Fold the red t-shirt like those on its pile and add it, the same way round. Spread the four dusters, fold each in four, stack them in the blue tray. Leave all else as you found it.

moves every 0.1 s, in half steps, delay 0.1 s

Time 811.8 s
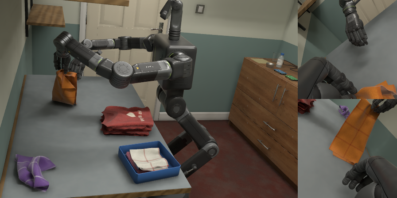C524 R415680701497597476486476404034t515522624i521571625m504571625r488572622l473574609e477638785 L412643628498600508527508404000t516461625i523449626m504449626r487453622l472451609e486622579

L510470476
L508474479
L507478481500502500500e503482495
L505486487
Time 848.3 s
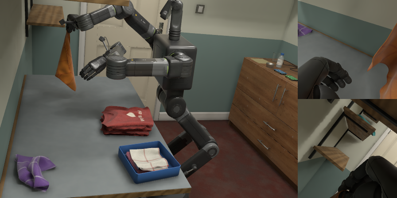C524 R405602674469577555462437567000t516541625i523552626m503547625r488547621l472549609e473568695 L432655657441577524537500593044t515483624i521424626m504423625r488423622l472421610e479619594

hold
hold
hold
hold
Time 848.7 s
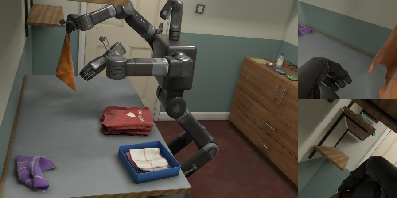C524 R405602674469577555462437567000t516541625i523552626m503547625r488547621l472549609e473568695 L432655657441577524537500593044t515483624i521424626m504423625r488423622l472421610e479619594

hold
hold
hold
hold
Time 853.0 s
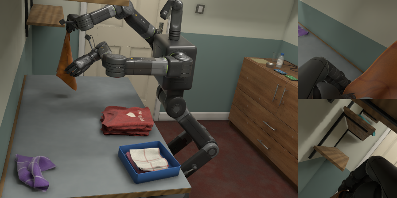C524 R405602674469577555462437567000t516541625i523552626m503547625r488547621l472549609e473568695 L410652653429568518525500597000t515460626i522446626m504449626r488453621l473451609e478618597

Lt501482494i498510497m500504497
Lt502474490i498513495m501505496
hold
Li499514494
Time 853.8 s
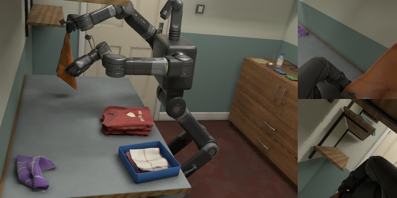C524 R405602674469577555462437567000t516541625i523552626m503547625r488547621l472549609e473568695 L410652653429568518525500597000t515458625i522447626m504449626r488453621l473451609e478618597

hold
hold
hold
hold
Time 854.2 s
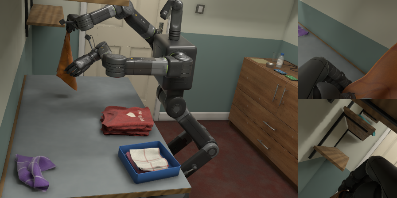C524 R405602674469577555462437567000t516541625i523552626m503547625r488547621l472549609e473568695 L410652653429568518525500597000t515458625i522447626m504449626r488453621l473451609e478618597

hold
hold
hold
hold
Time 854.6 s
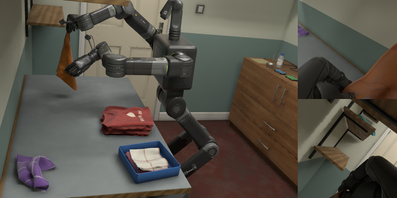C524 R405602674469577555462437567000t516541625i523552626m503547625r488547621l472549609e473568695 L410652653429568518525500597000t515458625i522447626m504449626r488453621l473451609e478618597

hold
hold
hold
hold
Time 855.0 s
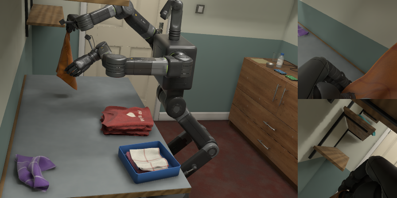C524 R405602674469577555462437567000t516541625i523552626m503547625r488547621l472549609e473568695 L410652653429568518525500597000t515458625i522447626m504449626r488453621l473451609e478618597

hold
hold
hold
hold
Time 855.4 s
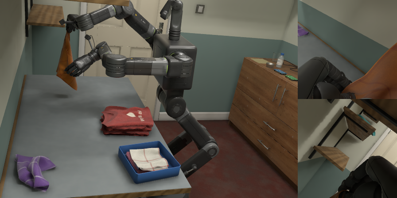C524 R405602674469577555462437567000t516541625i523552626m503547625r488547621l472549609e473568695 L410652653429568518525500597000t515458625i522447626m504449626r488453621l473451609e478618597

hold
R502498504498492499500 L500498500498508499500
R502500504497484498500e489490538 L501498498497516501500
R501502505495478497500e481492552 L500496496496520500500
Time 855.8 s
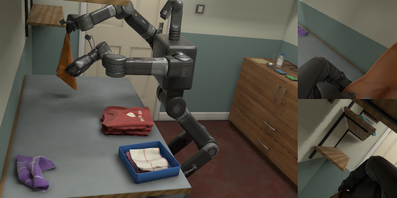C524 R405602674468578554459437566000t516541625i523552626m503547625r488547621l472549609e473567699 L410652653430568520528500596000t515458625i522447626m504449626r488453621l473451609e479618595

R501504505493476496500e479496555 L500496496494524499500
R498502508493474496500 L498496496495526497500
R497502510494472494500 L498496496495528497500
R498504511494470494500 L497496494494530499500e517488459
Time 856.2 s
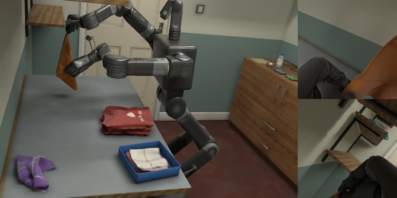C524 R404604675461581544446441561000t516541625i523552626m503547625r488547621l472549609e470564710 L409652652435570529544503590000t515458625i522447626m504449626r488453621l473451609e481617588

R498504511494470494500 L498496492492532498500
R498504511494468494500 L498496492492532498500
R496504511495466492500 L497496494492532498500
R495504513493466491500 L495496492489534498500
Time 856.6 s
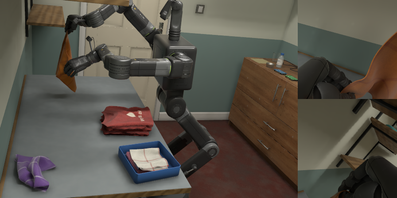C524 R403605676457584533433445551000t516541625i523552626m503547625r488547621l472549609e470563719 L409652651442573538560507579000t515458625i522447626m504449626r488453621l473451609e484615582

R494506515493466491500e500496570 L493494491489534498500e521484468
R493508517495466492500 L493494491489534498500
R493508517498464492500 L494494490488534497500
R491508515498464492500 L494496490487534499500
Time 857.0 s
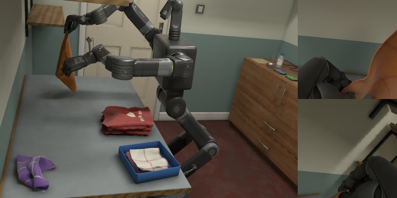C524 R401607679455587519420451535000t516541625i523552626m503547625r488547621l472549609e470562734 L408651650453576545577511562000t515457625i522447626m504449626r488453621l473451609e488613575

R490508517496464491500 L492492490487534499500
R490510517498464492500 L492490490487532499500
R490512517499464495500e505522563 L492490490486530501500
R488512516499466495500 L493490489483530501500e510474492
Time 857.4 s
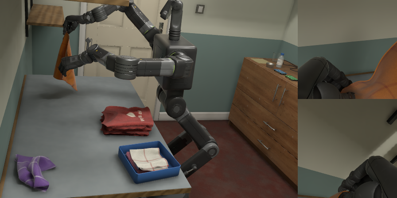C524 R399609682458591506410458511000t515542625i523551626m503548625r488547621l472549609e470567751 L406651648466582546591516539000t515457625i522446626m504449626r488453621l473451609e492609570

R487512518500466493500 L492490486483530501500e508472495
R485512517500466493500 L493486489485528502500e506474497
R486514515499468495500 L493488489484526504500e505476499
R485514514499470497500 L491484488481524505500t503478491e503474502
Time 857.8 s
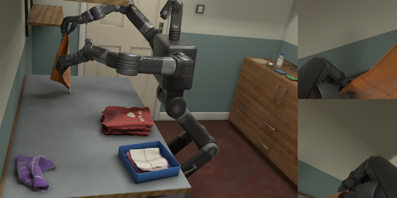C524 R396612684462592497408462492000t515542625i523551626m503548626r488547621l472549609e471570760 L405650646474586543596520519000t514457625i522446626m504449626r488453621l473451609e493605570

R486516515500472500500 L491484488481520505500
R485518514500474500500 L492484486481518505500
R487516511500474500500 L494480487483516506500
R487516511500476500500 L494480487483508506500
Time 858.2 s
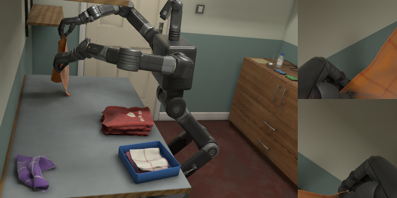C524 R392617687465593489412463472000t515542625i523551626m503548626r488547621l472549609e471578769 L402646642476591534597525500000t514456625i523446627m504449626r488453621l473451609e494599570

R488516509499480502500 L494480487483500506500
R486518508 L493478489480494507500
R487518506500496500500 L494478487480494507500
R487518502 L494476487482494508500
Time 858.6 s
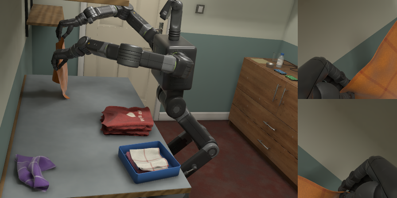C524 R389621689466593484416462462000t515542625i523551626m503548626r488547621l472549609e471582771 L400643640473594522596529496000t514456625i523446627m504449626r488453621l473451609e493595573

R488516500 L492476486483494506500
R489516498e494502494 L492472486481492505500
R489516498 L494472487481492505500
R489514498 L494474490483494506500
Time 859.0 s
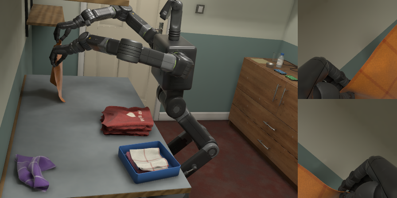C524 R386625689466593484416463461000t515542625i523551626m503548626r488547621l472549609e469583770 L398638636468594508595532497000t514456625i523446627m504449626r488453621l473451609e493591576

R490514497 L494474490483494506500
R491512495 L494474487483494506500
R492512493 L495472488484494507500
R494510494 L495474488485494505500e499478518
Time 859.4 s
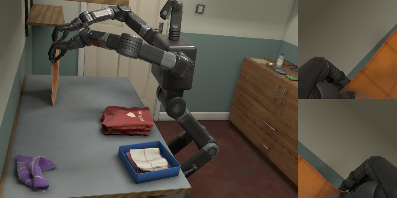C524 R383628689466593485416463461000t515542625i523551626m503548626r488547621l472549609e467585769 L396633634464593495593536496000t514456625i523446627m504449626r488453621l473451609e492587579

R494506494 L496478491488496505500
R498504496 L499484495492498502500
L502494497
hold
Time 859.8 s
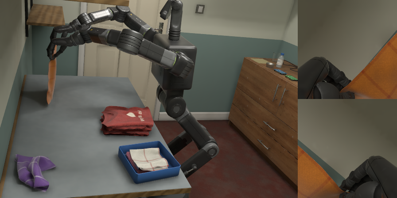C524 R382630688466593484416463461000t515542625i523551626m503548626r488547621l472549609e467585768 L395630632462592488592538496000t514456625i523446627m504449626r488453621l473451609e492585581

hold
hold
hold
R504494498 L504498498
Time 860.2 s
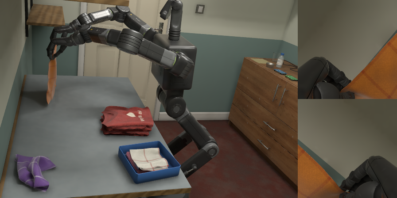C524 R382630688466593484416463462000t515542625i523551626m503548626r488547621l472549609e467585768 L395630632462592487593538496000t514456625i523446627m504449626r488453621l473451609e492585581

hold
R503496495
hold
hold
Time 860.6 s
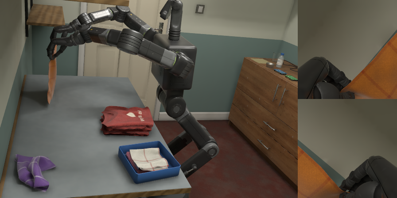C524 R382629688466593484416463461000t515542625i523551626m503548626r488547621l472549609e466585768 L395630632462592487593538496000t514456625i523446627m504449626r488453621l473451609e492585581

hold
hold
hold
hold
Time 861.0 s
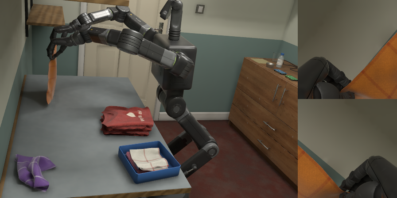C524 R382630688466593484416463462000t515542625i523551626m503548626r488547621l472549609e466585768 L395630632462592488593538496000t514456625i523446627m504449626r488453621l473451609e492585581

hold
hold
hold
hold
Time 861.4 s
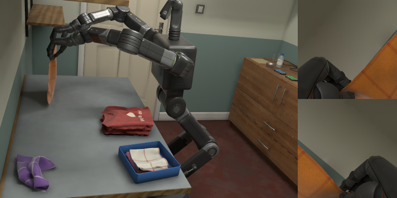C524 R382630688466593484416463462000t515542625i523551626m503548626r488547621l472549609e466585768 L395630632462592488593538496000t514456625i523446627m504449626r488453621l473451609e492585581

hold
hold
hold
hold
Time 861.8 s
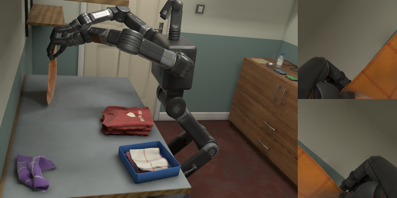C524 R382630688466593484416463462000t515542625i523551626m503548626r488547621l472549609e466585768 L395630632462592488593538496000t514456625i523446627m504449626r488453621l473451609e492585581

hold
hold
hold
B500497500
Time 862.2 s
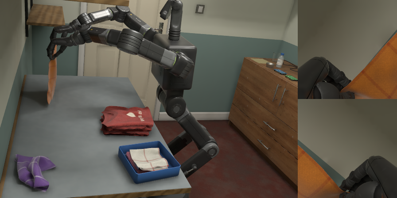C524 R382630688466593484416463462000t515542625i523551626m503548626r488547621l472549609e466585768 L395630632462592488593538496000t514456625i523446627m504449626r488453621l473451609e492585581

B500489500
B500477500
B500465500
B500455500
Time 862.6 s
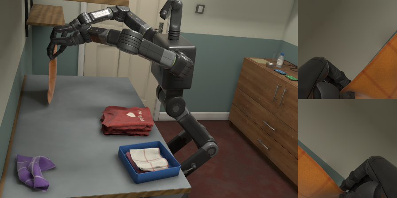C524 R381629693466593485416463461000t515542625i523551626m503548626r488547621l472549609e464585777 L394630637462592488592538496000t514456625i523446627m504449626r488453621l473451609e490585590

B500449500
B500446500
B500447499
R504496493500498500500 B500449499
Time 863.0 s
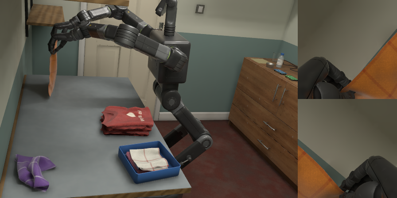C524 R375630717466593484415463462000t515542625i523551626m503548626r488547621l472549609e459585799 L388630662462592487593538496000t514456625i523446627m504449626r488453621l473451609e484585612

B500455500
R504496498 B500463500
B500474500
B500486500
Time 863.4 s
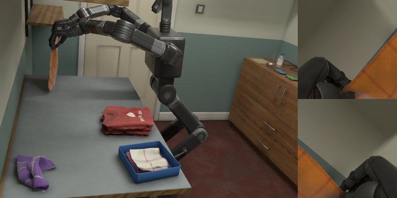C524 R371630736467593484416463461000t515542625i523551626m503548626r488547621l472549609e455585815 L383630680462592487593538496000t514456625i523446627m504449626r488453621l473451609e481585628

hold
hold
hold
hold
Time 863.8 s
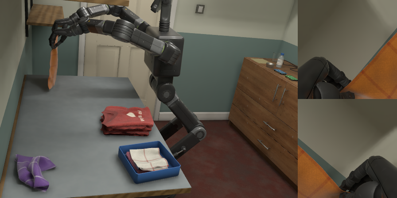C524 R371629736466593484416463461000t515542625i523551626m503548626r488547621l472549609e455585816 L383630680462592488593538496000t514456625i523446627m504449626r488453621l473451609e481585629

L501498510500500500500
hold
hold
hold
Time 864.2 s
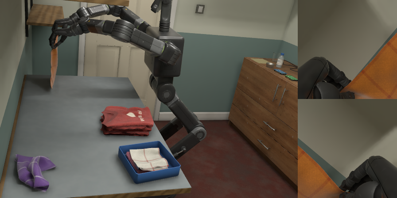C524 R370629737467593484416463461000t515542625i523551626m503548626r488547621l472549609e455585817 L383630681462592488593538496000t514456625i523446627m504449626r488453621l473451609e480585630

hold
hold
R503498499
hold
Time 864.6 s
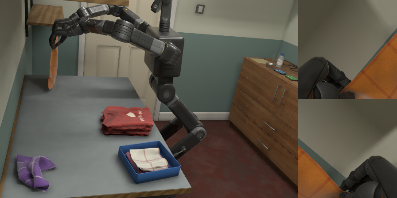C524 R371629737467593484416463461000t515542625i523551626m503548626r488547621l472549609e455585817 L383630681462592488593538496000t514456625i523446627m504449626r488453621l473451609e480585629

hold
hold
hold
hold
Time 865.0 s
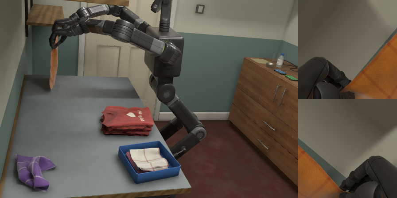C524 R370630737467593484416463461000t515542625i523551626m503549626r488547621l472549609e455585817 L383630681462592488593538496000t514456625i523446627m504449626r488453621l473451609e480585629

hold
hold
hold
hold
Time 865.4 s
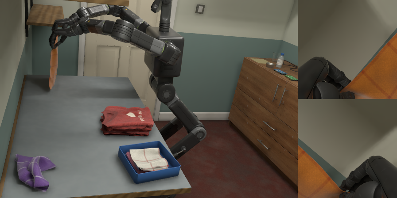C524 R370630737467593484416463461000t515542625i523551626m503548626r488547621l472549609e455585817 L383630681462592488593538496000t514456625i523446627m504449626r488453621l473451609e480585629

hold
hold
hold
hold
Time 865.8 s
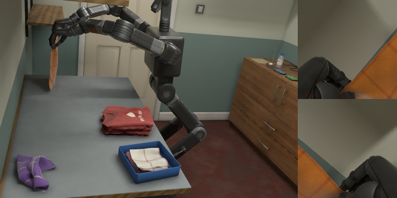C524 R370630737467593484416463461000t515542625i523551626m503548626r488547621l472549609e455585817 L383630681462592488593538496000t514456625i523446627m504449626r488453621l473451609e480585629

hold
hold
hold
hold
R497496512 L497498512
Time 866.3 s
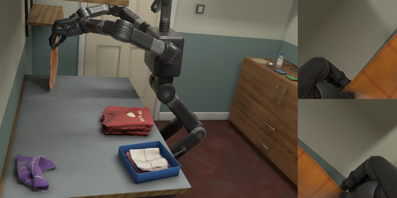C524 R370630737467593484416463461000t515542625i523551626m503548626r488547621l472549609e455585817 L383630681462592488593538496000t514456625i523446627m504449626r488453621l473451609e480585629

R492496525 L492498525
R489498535 L490498536
R490500536 L492498537
R496500535 L496498535
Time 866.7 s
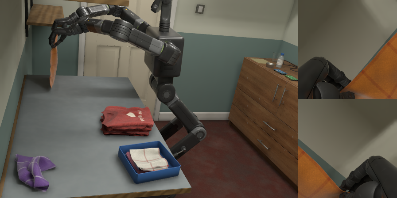C524 R368630743467593484416463461000t515542625i523551626m503549626r488547621l472549609e456587820 L381630687462592488593538496000t514456625i523446627m504449626r488453621l473451609e477585635

R501500531 L501498531
R506504529 L505502526
R511510525 L511510525502502501500e494500515
R518520525e514512524 L518522525502504501500
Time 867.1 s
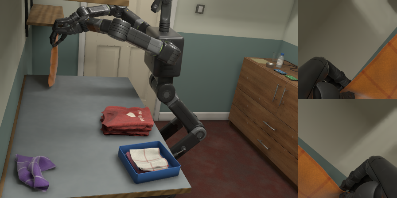C524 R369631749466593484416463461000t515542625i523551626m503549626r488547621l472549609e459589824 L381631694462592488593538496000t514456625i523446627m504449626r488453621l473451609e475586639

R524530521e515512525 L524530521503504499500
R532534517 L532534517
R535534511503500499500 L536534510501502498500
R537532508 L538534506499504497500
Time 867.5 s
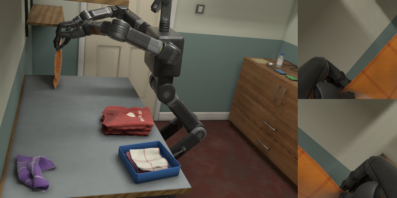C524 R373637753466593484416463461000t515542625i523551626m503549626r488547621l472549609e461591828 L386637697462592490593537495000t514456625i523446627m504449626r488453621l473451609e475587638

R540532507502500497500 L540534507500504496500
R543534507 L542534508
R542534508502500497500 L542532508500502496500
R542536508503500495500 L540534507500504496500e501504494
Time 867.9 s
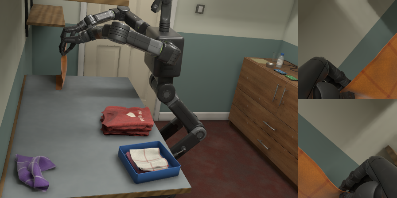C524 R382645755468594486415465461000t515542625i523551626m503549626r488547621l472549609e465596834 L395645699465593491593535492000t514456625i523446627m504449626r488453621l473451609e475590635

R542536508 L542536508501504494500
R542536508503500495500 L542536508
R543536509501500494500 L543536509503502495500
R543536507 L543536509503504495500
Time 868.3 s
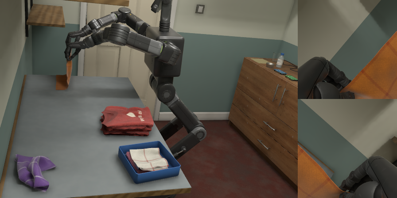C524 R390653757471595487414469460000t515542625i523551626m503549626r488547621l472549609e468600838 L403653701467594493594532491000t514456625i523446627m504449626r488453621l473451609e475592634

R543536509502500497500 L544536508501504494500
R543536509503500495500 L543538507500504496500e497514498
R543536509503500495500 L542536508500504496500e497514498
R542538508503498495500 L543536509501504494500e497514498
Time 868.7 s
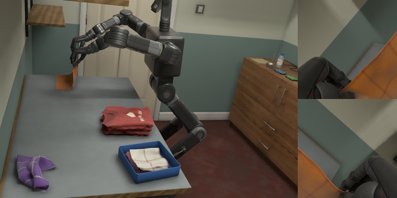C524 R397660759474596488413471460000t515542625i523551626m503549626r488547621l472549609e470603841 L410660703470595494595529489000t514456625i523446627m504448626r488453621l473451609e475594632

R542538508503498495500 L543538509502502492500e495516501
R540534507501500494500 L540534507501502494500e495514501
R542536508502500492500 L539536509501504494500e495518501
R542536508502498492500 L542538508502504492500e496520500
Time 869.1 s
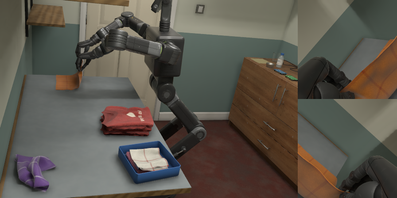C524 R406668761478597489412475459000t515542625i523551626m503549626r488547621l472549609e473607844 L419668705474597496596525487000t514455625i523446627m504448626r488453621l473451609e474597632

R538532506504498493500e515524514 L537534508502504492500e498512499
R524518503e509520508 L523518504e497510501
R511508502501500498500e506510506
L505498499
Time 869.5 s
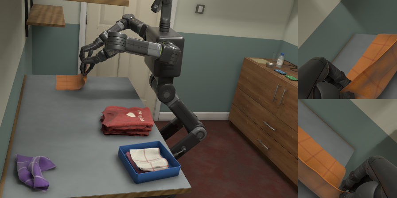C524 R412674762482598491412479458000t515542625i523551626m503549626r488547621l472549609e476611846 L425674707478598497597521485000t514455625i523446627m504448626r488453621l473451609e473601632

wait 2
L501498498
hold
L500498500
L500498500
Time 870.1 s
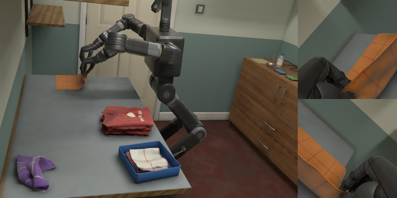C524 R412674762482598490412479458000t515542625i523551626m503549626r488547621l472549609e476611846 L425674707478598497597521485000t514455625i523446627m504448626r488453621l473451609e473601632

hold
hold
R515510502501500498500 L518512501500502496500
R529524506502500497500 L532526505501502494500
